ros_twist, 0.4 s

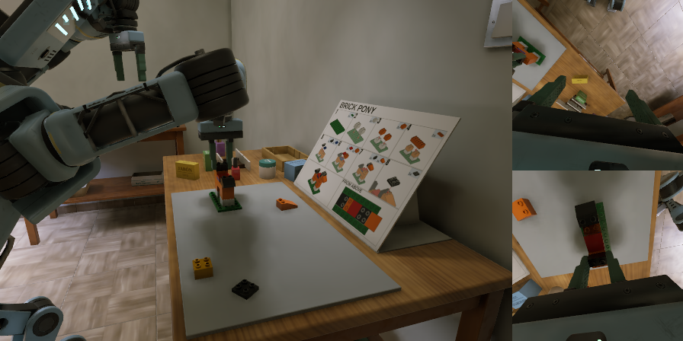R 538 -253 109, 0 0 -100, -85 53 0, 31. L 475 52 335, 0 0 -100, 0 100 0, 110. Base. Camera -31 -850 347, 73 61 -30, 64 -77 0

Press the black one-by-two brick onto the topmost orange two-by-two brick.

right_twist: {linear: {x: 0.001, y: 0.001, z: 0.029}, angular: {x: 0.00, y: 0.00, z: 0.00}}
right_gripper: {position: 0.020}
left_twist: {linear: {x: 0.000, y: 0.000, z: 0.000}, angular: {x: 0.00, y: 0.00, z: 0.00}}
left_gripper: {position: 0.110}
cmd_vel: {linear: {x: 0.000, y: 0.000}, angular: {z: 0.000}}
